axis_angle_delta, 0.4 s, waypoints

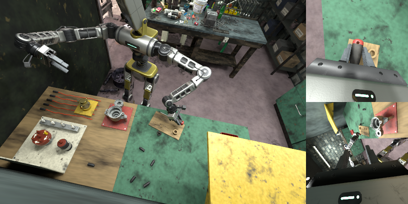R 537 -139 431, -15 87 -48, 1 -48 -88, 50. L 308 521 77, -1 62 -78, 100 1 0, 32. Base. Camera 835 490 996, -52 -19 -83, -47 88 9

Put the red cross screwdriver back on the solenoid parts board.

left position: 0.3 -0.3 -3.0; rotation: 0.97 -0.18 -0.19 2.5; gripper: 0.0
base: 0.0 0.0 0.0
